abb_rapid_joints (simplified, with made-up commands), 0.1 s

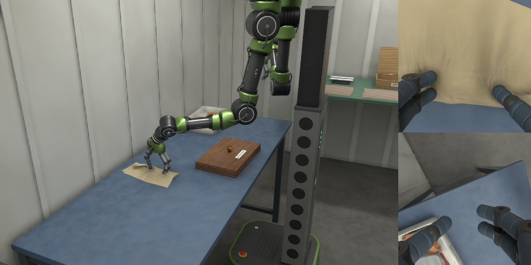R joints 64 -3 135 28 -102 147, 278 -509 1129, -1 0 -100, -95 30 1, 30, tips 0 -24 146, 12 23 147, -12 23 147. L joints 33 4 84 26 -57 136, 491 436 880, -1 0 -100, 100 -6 -1, 66, tips 0 42 145, 12 -41 147, -12 -41 147. Torso joints 783. Base. Camera -344 1757 1690, 39 -84 -38, -91 -42 -1
T_ROB_R: MoveAbsJ [63.9,-2.6,135.3,28.0,-101.6,146.8], v10, fine, tool0;
T_ROB_R: g_MoveTo 29.9;
T_ROB_R: Set_thumb [0.0,-24.1,145.8];
T_ROB_R: Set_index [11.5,22.8,146.7];
T_ROB_R: Set_middle [-11.5,22.9,146.8];
T_ROB_L: MoveAbsJ [32.7,4.3,83.8,26.5,-57.4,135.7], v10, fine, tool0;
T_ROB_L: g_MoveTo 66.1;
T_ROB_L: Set_thumb [0.0,42.4,145.4];
T_ROB_L: Set_index [11.5,-40.7,146.7];
T_ROB_L: Set_middle [-11.5,-41.0,146.9];
Set_torso [783.5];
Set_base [0.0,0.0,0.0];

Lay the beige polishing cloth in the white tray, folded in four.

T_ROB_R: MoveAbsJ [63.8,-2.6,135.3,28.0,-101.6,146.9], v10, fine, tool0;
T_ROB_R: g_MoveTo 30.1;
T_ROB_R: Set_thumb [0.0,-24.4,145.8];
T_ROB_R: Set_index [11.5,22.6,146.8];
T_ROB_R: Set_middle [-11.5,23.2,146.9];
T_ROB_L: MoveAbsJ [32.7,4.3,82.6,26.7,-56.4,135.2], v50, fine, tool0;
T_ROB_L: g_MoveTo 66.6;
T_ROB_L: Set_thumb [0.0,42.3,145.8];
T_ROB_L: Set_index [11.5,-41.3,146.8];
T_ROB_L: Set_middle [-11.5,-41.4,146.9];
